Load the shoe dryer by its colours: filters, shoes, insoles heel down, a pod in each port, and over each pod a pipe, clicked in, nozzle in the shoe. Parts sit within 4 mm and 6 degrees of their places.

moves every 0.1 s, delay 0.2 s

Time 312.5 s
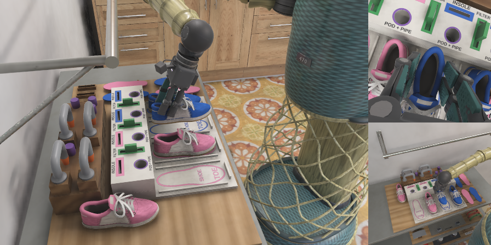C540 R486653454460591491480500598043e467590572

R499505503
hold
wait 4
R501499499
hold
hold
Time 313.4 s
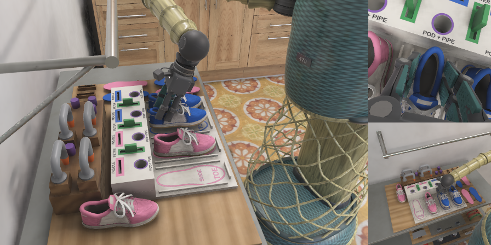C540 R484659457459591492482500598043e468592574

R500499500
R500500500
R501506500500501500500
R501511500500502501500
R501512499
R501509499
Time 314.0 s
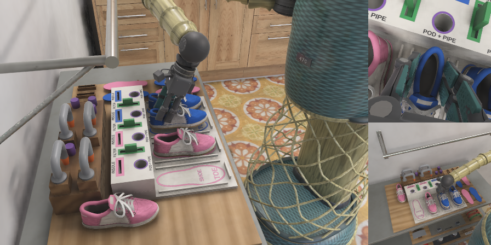C540 R484661457458590492483500599043e467593574

R501505500
hold
hold
hold
R500501500500500500517
hold
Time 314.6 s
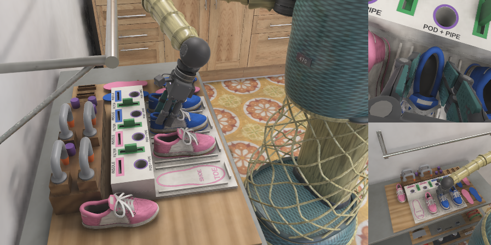C540 R484663457458590492484501599043e467594573

hold
hold
hold
hold
R500489500e501497500
R500477498e500491502
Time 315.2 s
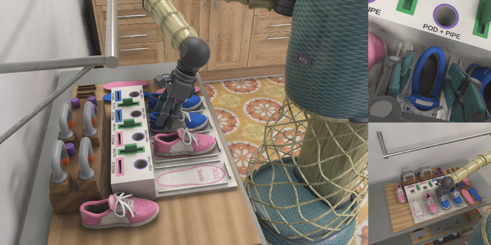C540 R484664457458590492484501599061e467594573

R499470491500500499500e500487495
R496470481500501498460e497485487
R492478467499501496460e496490473
R488483456499502494460e494492465
R488490451499502493472e495498459
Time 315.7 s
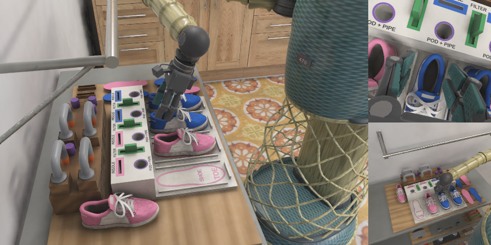C540 R483651451460591492484502599055e467588567

R487490449498502494500e496499459
R488492449498501494500e497502459
R488492449498501494500e499500457
R487494449498502494500e500503458
R487495449498502494500e502503457
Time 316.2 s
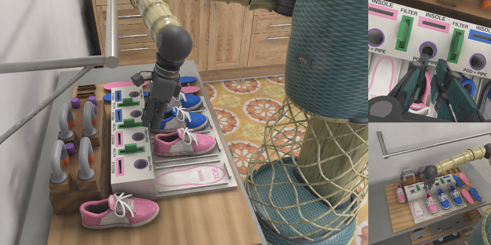C540 R476645422473596492488505599017e465587544

R487497450498502494500e503505458
R486499450498502494500e505506456
R485501450498502494500e506508458
R484504450497502494500e508510457
R483507451497502494500e510509456
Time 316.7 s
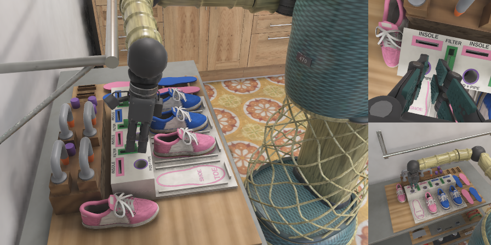C540 R469644397484598491493508599017e468590520

R481509452497502494500e512512455
R475510456497502494500e512513458
R471515464498502494500e513516463
R469517479498501495500e509513474
R473518492e505513488
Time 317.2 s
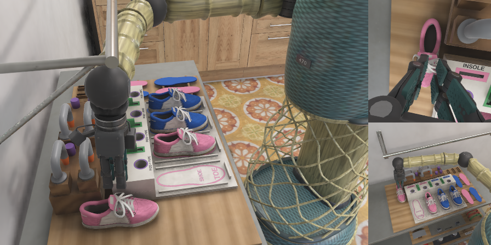C540 R459648372497599488498512599017e475596497

R483510500499501500500
R494502501
hold
hold
hold
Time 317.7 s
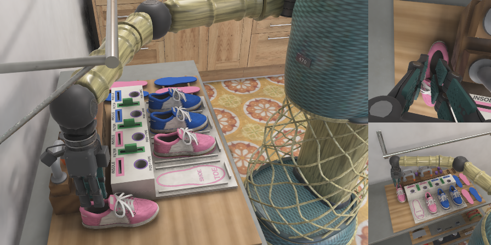C540 R450654368501599487499513599017e476600493

hold
hold
hold
R500500501
hold
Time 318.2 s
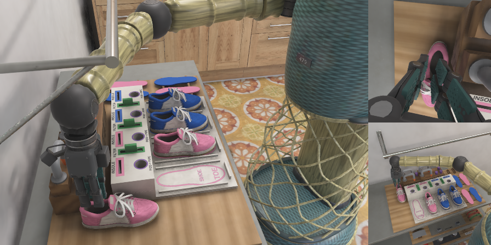C540 R450654368500599487499513599017e476600493

hold
hold
R500508498
R500517497
R500522496
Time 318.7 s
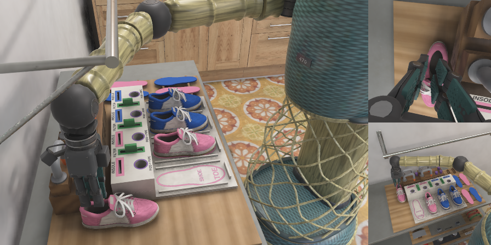C540 R450655368500599487499513599017e476600493

R500523496e502513496
R500521497499501499500e502515497
R500519498e502512498
R499510498e501504499
Re500504499
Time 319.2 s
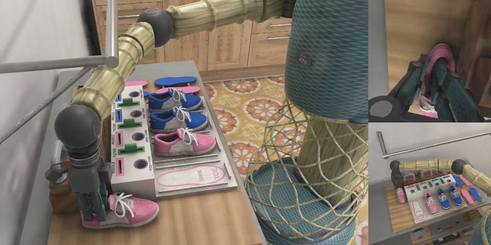C540 R449666366501599486500514599017e477606491

hold
R500497501500500501490
hold
hold
hold
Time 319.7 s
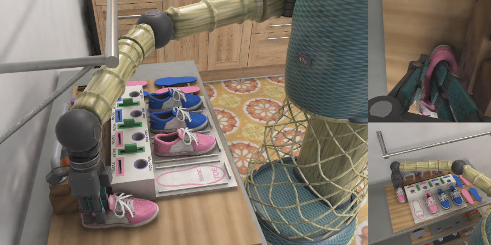C540 R450667366500599486500514599017e477607491

hold
hold
hold
hold
hold
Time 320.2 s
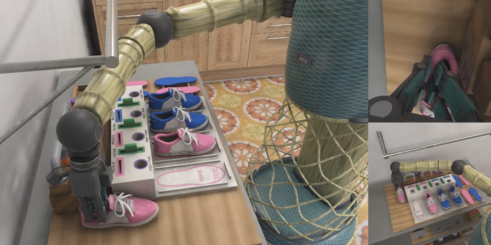C540 R450667366500599486500514599007e477607491

hold
R500489498
R501478497
R505469497500501500500e500486496
R511467497500502499500e500485499
R525471499500504499500e497486505
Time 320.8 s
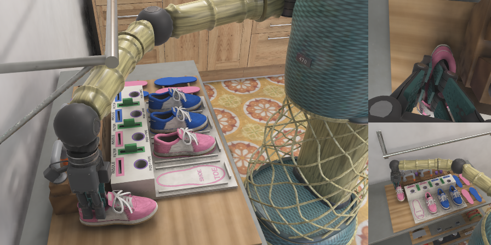C540 R450660365500599486501514599006e477602491

R538474502499505499500e494488511
R545479509500504499500
R545480515e493490518
R544483520e492493520
R544485523501500499500e493493521
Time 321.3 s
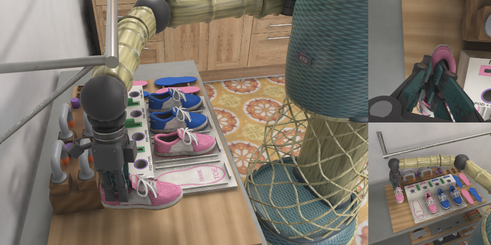C540 R469647369500599485507515599006e474596497

R542487527e492492522
R542496530502499499500e493499522
R536502533e492501524
R531517535502498498500e492511526
R518526533501497498500e493514528
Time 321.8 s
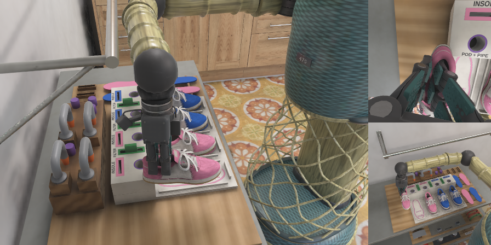C540 R491643384499599486507514599006e470594510

R507537530501496499500e494520527
R497536524500496499500e495519524
R493527516500497500500e497516518
R494510508500498500500
hold
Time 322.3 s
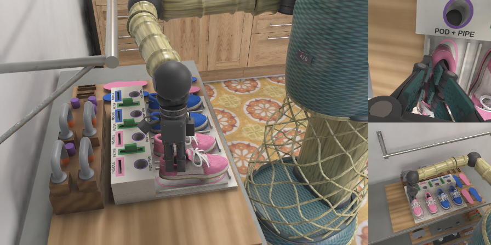C540 R494658398500599486501514599006e467602523

R501502500
hold
hold
hold
hold
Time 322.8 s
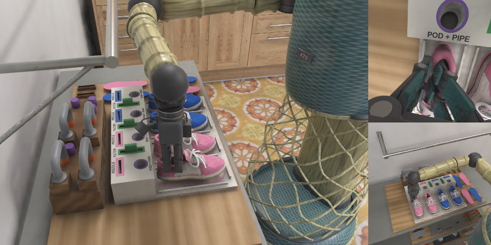C540 R494659399501599486500514599006e467602524

R501499499
hold
hold
hold
R500507501
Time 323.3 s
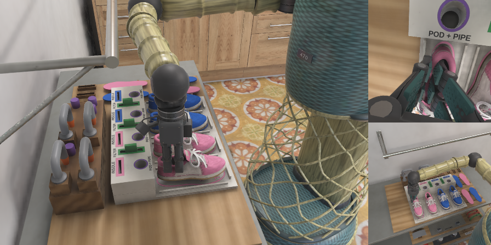C540 R494659398501599486500514599006e467602523

R499513501
R500514500
R500509500
R501504500e500505499
Re500504499
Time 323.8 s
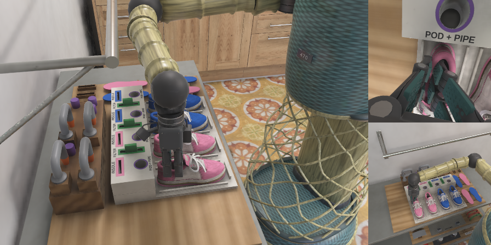C540 R494664398501599486500514599006e467604524

R500501500
hold
R500502500501500500509
hold
hold
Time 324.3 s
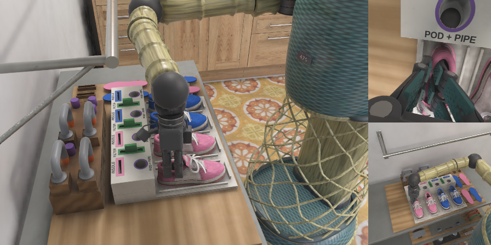C540 R494664399500599486500514599011e467605524

hold
R501499500
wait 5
R499500500
hold
hold
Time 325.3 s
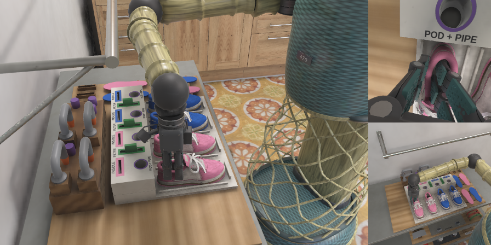C540 R494665399501599487500513599015e467605523

hold
R501489502
R501476504e499489504
R500467507500498500500e498486507
R501467512500494500537e498483510
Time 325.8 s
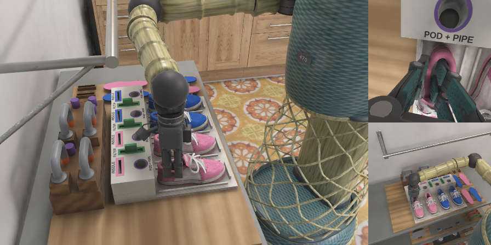C540 R494660399500599487500513599015e467602524

R502472527500483499500e496487526
R502477542500472498500
R503487552500465498500e497500547
R503492554500461498500e498504549
R503496553499461497500e501508549
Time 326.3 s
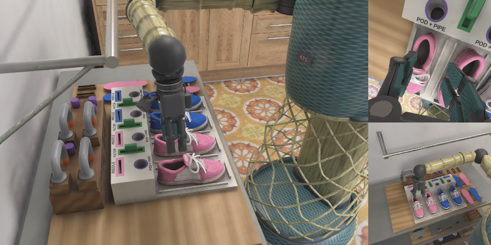C540 R494646416506599488464514592052e465597541

R503496552498462497500e503507549
R504500554497461497500e505509550
R503500553496462496500e507509549
R503500553495462495500e509510549
R503498553494462496500e511508549
